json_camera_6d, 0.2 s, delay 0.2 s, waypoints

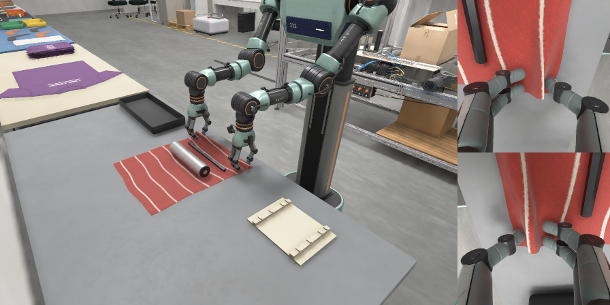R -128 -81 1249, 0 85 53, -79 32 -52, 24, tips 0 -21 145, 12 19 147, -12 19 146. L 52 44 1051, 0 85 53, 80 -32 51, 25, tips 0 23 145, 12 -19 146, -12 -20 146. Base. Camera 620, -1 -84 -54
{"right": {"position": [-0.128, -0.081, 1.249], "rotation": [0.611, 0.420, -0.672, -0.792, 0.325, -0.517], "gripper": 0.024, "thumb": [0.000, -0.021, 0.145], "index": [0.012, 0.019, 0.147], "middle": [-0.012, 0.019, 0.146]}, "left": {"position": [0.052, 0.044, 1.051], "rotation": [-0.606, -0.420, 0.675, 0.796, -0.322, 0.513], "gripper": 0.025, "thumb": [0.000, 0.023, 0.145], "index": [0.012, -0.019, 0.146], "middle": [-0.012, -0.020, 0.146]}, "base": [0.000, 0.000, 0.000]}

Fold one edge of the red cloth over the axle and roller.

{"right": {"position": [-0.132, -0.075, 1.248], "rotation": [0.610, 0.420, -0.672, -0.792, 0.326, -0.516], "gripper": 0.012, "thumb": [0.000, -0.016, 0.146], "index": [0.012, 0.012, 0.147], "middle": [-0.012, 0.013, 0.147]}, "left": {"position": [0.049, 0.050, 1.050], "rotation": [-0.606, -0.420, 0.675, 0.795, -0.321, 0.514], "gripper": 0.014, "thumb": [0.000, 0.018, 0.146], "index": [0.012, -0.012, 0.146], "middle": [-0.012, -0.013, 0.147]}, "base": [0.000, 0.000, 0.000]}
